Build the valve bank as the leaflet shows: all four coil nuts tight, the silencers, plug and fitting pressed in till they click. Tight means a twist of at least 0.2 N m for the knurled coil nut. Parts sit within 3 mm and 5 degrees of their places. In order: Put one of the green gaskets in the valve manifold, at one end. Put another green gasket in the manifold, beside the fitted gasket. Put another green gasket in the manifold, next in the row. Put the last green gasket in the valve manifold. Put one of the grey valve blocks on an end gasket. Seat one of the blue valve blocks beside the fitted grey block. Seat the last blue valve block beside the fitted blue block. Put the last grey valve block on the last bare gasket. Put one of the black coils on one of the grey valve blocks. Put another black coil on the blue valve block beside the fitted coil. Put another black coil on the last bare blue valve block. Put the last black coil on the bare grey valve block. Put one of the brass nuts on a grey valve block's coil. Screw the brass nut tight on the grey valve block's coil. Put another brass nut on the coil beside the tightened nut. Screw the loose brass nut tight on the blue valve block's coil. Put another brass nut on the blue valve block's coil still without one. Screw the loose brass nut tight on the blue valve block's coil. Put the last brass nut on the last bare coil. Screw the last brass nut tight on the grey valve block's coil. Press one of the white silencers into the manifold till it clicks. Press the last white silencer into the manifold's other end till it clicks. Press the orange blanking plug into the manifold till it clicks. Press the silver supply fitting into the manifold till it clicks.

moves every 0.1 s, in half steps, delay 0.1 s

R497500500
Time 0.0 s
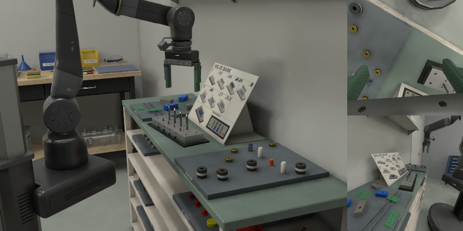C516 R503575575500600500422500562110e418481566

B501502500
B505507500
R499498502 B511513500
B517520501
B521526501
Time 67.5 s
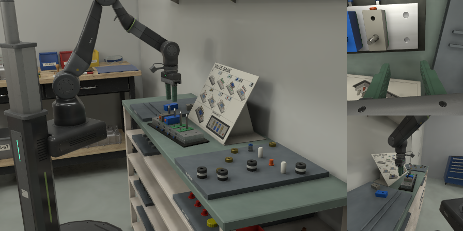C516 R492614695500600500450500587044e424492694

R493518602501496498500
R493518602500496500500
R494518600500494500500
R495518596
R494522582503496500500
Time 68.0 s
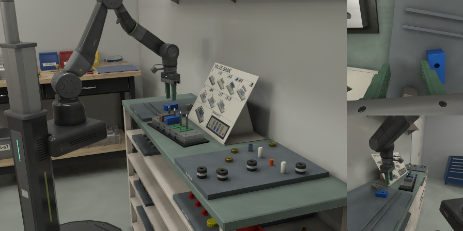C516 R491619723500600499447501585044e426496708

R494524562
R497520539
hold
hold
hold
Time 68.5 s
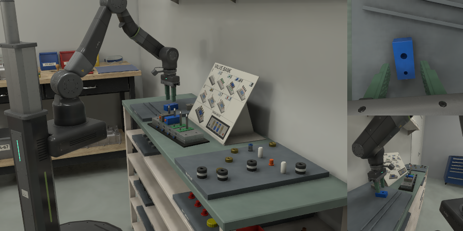C516 R490624738500600500445500584044e428501716

hold
hold
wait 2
R497518498500498500500
R497538498500496500500
R498542499
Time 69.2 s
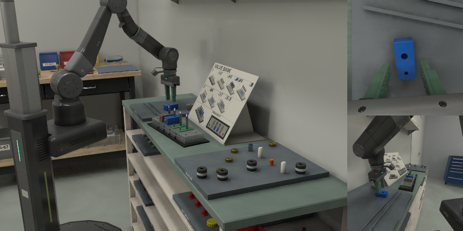C516 R490626738500600500445500583044e429501717

R497536500
R497520500
hold
hold
R498498499500500500460
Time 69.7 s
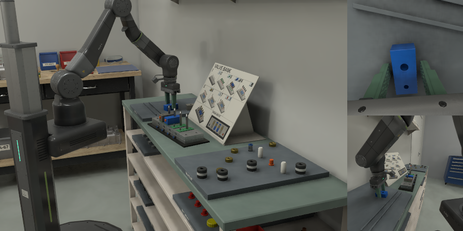C516 R490634738500600500444500583044e432505719

R498498499500500500460
R498498499500500500460
R498498499500500500466
R497494498500504500500
R494474482500522500500
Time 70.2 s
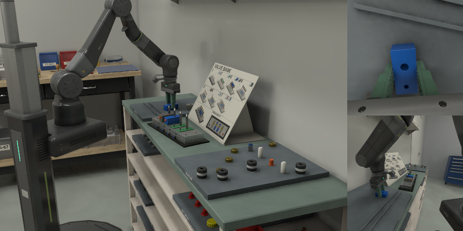C516 R490634737500600500444500583031e433505719

R487452464501542498500
R483442448500562497500
R481444437498576499500
R482450432499582502500
R484454431500584503500
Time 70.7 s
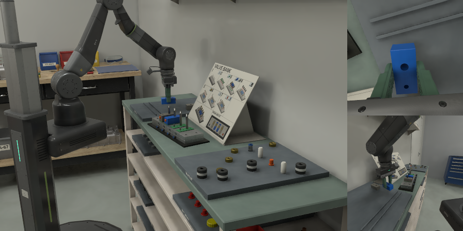C516 R487621725501600500494500600031e425497710

R488458429500582500500
R492462427498582499500
R497468426500582500500
R503474426500582500500
R507480424500584500500
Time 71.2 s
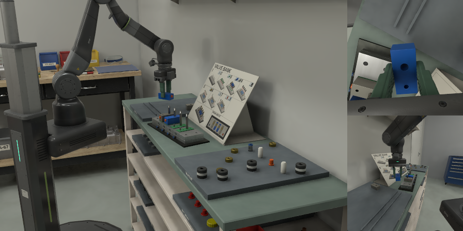C516 R485611704500600501568499573031e418490698

R511486422500584500500
R515490420497582500500
R519494418497582500500
R524496419500582500500
R524498419500582500500
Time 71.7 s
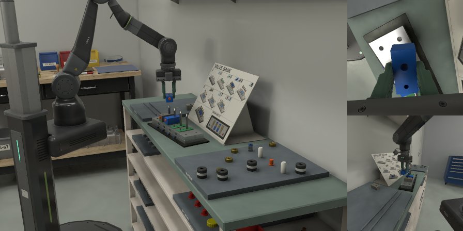C516 R490608682500600500600500501031e419490689

R522498418498582499500
R522498418498582499500
R522498418498582499500
R522502421498580499500
R517508437500566500500
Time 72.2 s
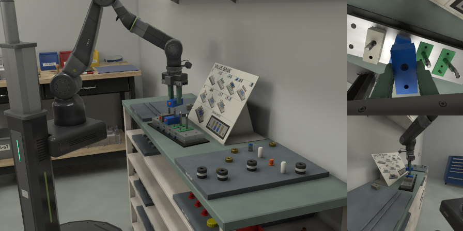C516 R497609659500600500571500429031e426493680

R512512453500548500500
R504508475497526500500
R501502493
R499498502
R499498502501500498500
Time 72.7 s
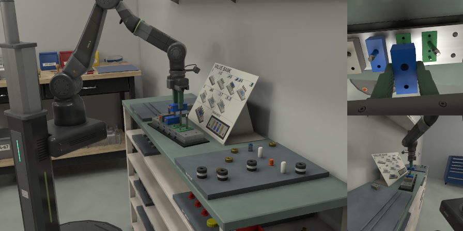C516 R500611650500600500546500411031e430495675

hold
R497498500500500500500
hold
R499500502
R499504502
R497510500
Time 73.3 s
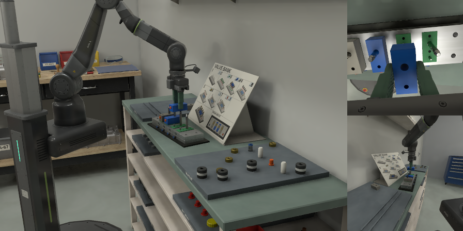C516 R500611650500600500546500411031e430495675

R497514500
R497516500
R497516500
R497510500
hold
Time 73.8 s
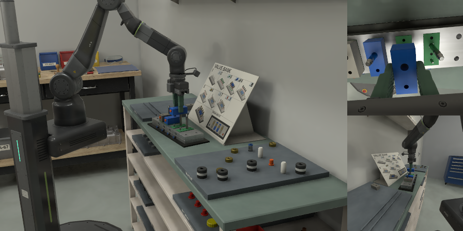C516 R500615650500600500546500411031e433497674

hold
R497496500
R497500500
R497514500
R497530500
R498538499
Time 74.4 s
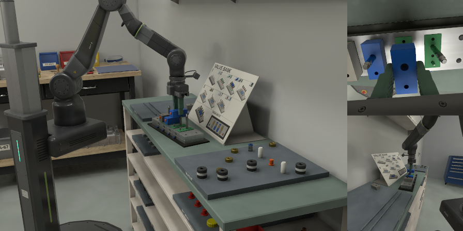C516 R499618650500600500546500411031e434498674

R498538499
R497528500
R497520500
R497514500
R497512500
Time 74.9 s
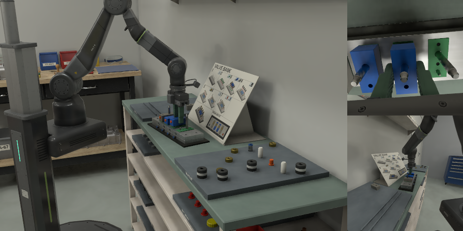C516 R499627650500600500546500411031e439501674

R497508500
hold
hold
R498500499500500500513
hold
hold
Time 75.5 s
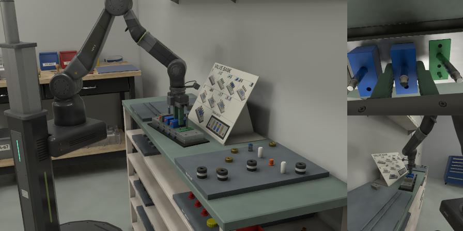C516 R499629650500600500546500411035e440502674

hold
R499480502
R498448503
R498424509500492500500
R503414522500478500500
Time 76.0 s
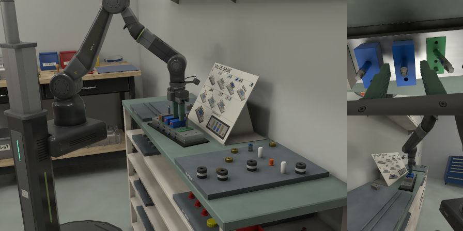C516 R500621651500600500546500411044e437500674

R509430543500458500500
R515462568500434500500
R516490582500420500500
R518504586500418500500
R518510586500418500500
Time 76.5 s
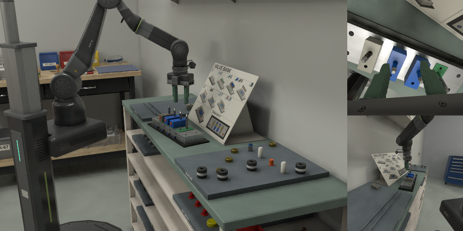C516 R503610667500600500586500450044e430495681

R517510588500416500500
R516510586500416500500
R517510585502418501500
R518510586502418501500
R517510585501416498500
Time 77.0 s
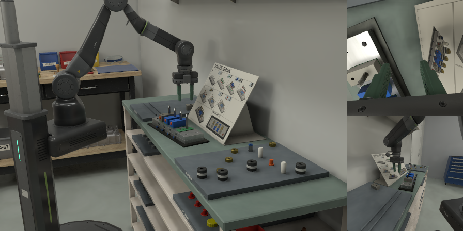C516 R509613691500600500596500527044e434498692

R517510585501416498500
R517510585500418500500
R517510585500418500500
R517510585500416500500
R517510585502416501500
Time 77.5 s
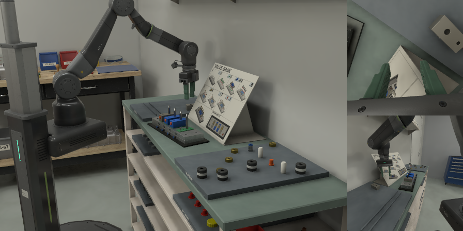C516 R514616715500600499546501589044e438504704

R515514584502416501500
R514524572501428498500
R510534554501448498500
R505530532501468498500
R500514513
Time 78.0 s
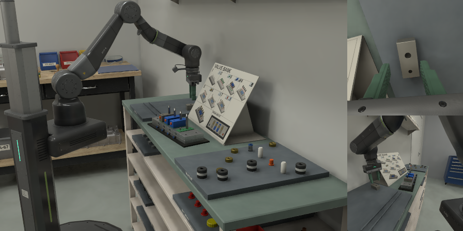C516 R519623734500600500483500599044e443512715

R497500500500498500500
hold
hold
R497518500501500498500
R497538500
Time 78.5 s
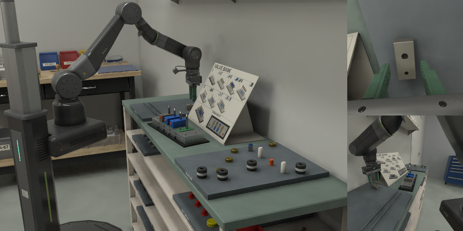C516 R519625735500600500480500598044e444513716

R498542499500498500500
R498534499
R496520499
hold
hold
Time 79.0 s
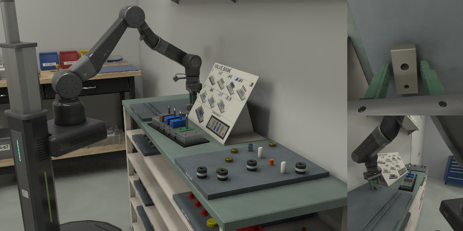C516 R519634735500600500479500598044e448517718

hold
R498498499500500500460
R498498499500500500460
R497498500500500500460
R497498500500500500460
hold
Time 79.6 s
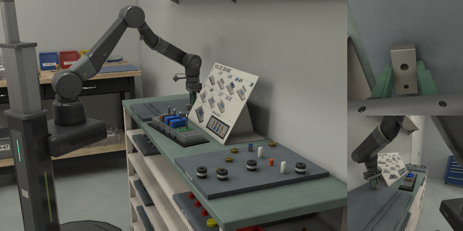C516 R519634735500600500479500598031e448517718

hold
R498494499500502500500
R494468495500506500500
R487438484500514500500
R473426463501534498500
R458432444500556500500
R448444430500570500500
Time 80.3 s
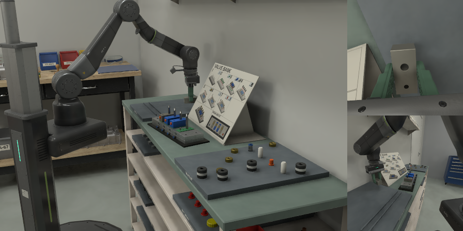C516 R515621729500600500499500600031e442510714

R444454422500576500500
R445460418499578502500
R448464418499580502500
R458468415500580500500
R467472413500580500500
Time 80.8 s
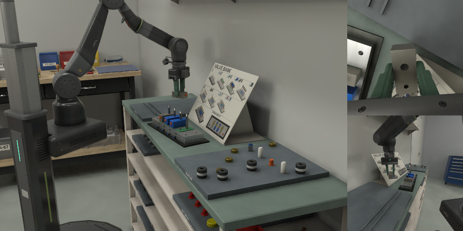C516 R501610707500600500567500574031e428496700

R478478409499580502500
R488482406497580500500
R499488402498580499500
R507492401500580500500
R514496399500580500500
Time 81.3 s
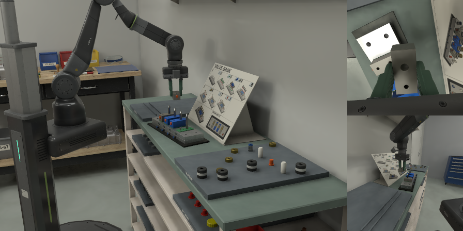C516 R498606681500600500600500505031e423491689

R518498397498580499500
R520496398498578499500
R518498400499578502500
R517502401499576502500
R517508408498572499500
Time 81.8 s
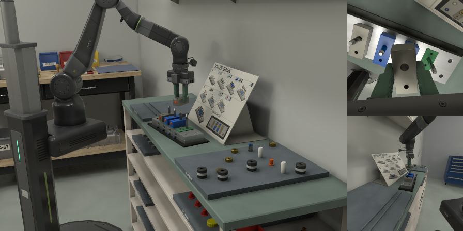C516 R503605652499600501575501434031e429495677

R512520430498554499500
R508530455498534499500
R503520480498518499500
R501504496
hold
